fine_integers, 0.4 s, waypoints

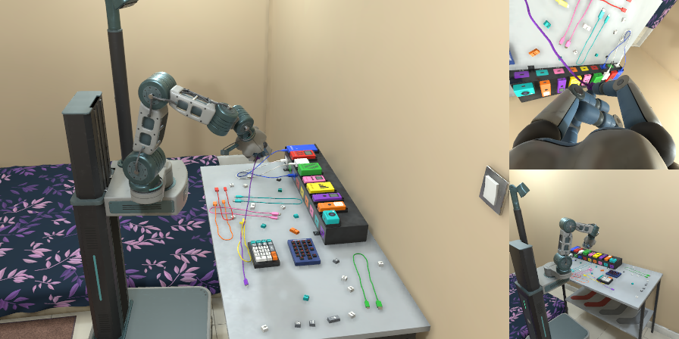R 440 -35 306, 27 60 -75, 30 69 66, 0, tips 0 21 128, 9 0 153, 0 -19 96, -9 0 153. Base. Camera 322 -1707 1115, 6 89 -46, 100 -6 2
43953,-3483,30551,5768,27453,10268,0,0,2112,12839,894,0,15299,0,-1878,9576,-895,0,15281,0,0,0

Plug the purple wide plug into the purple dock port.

43491,-4926,33595,5655,26811,11519,0,0,2741,12159,-808,0,14121,0,-2333,9797,799,0,14108,-4,0,0
